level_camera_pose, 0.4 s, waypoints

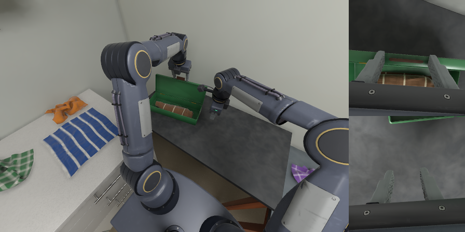R 197 497 403, 5 99 11, 38 -12 92, 40. L 38 442 627, 11 95 28, 93 0 -38, 68. Base. Camera 628, 0 79 61, 100 0 0
R549624351505599511538488592040 L509610407511595528593500462068 B500500500

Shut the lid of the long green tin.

L509611407511596527593500463062
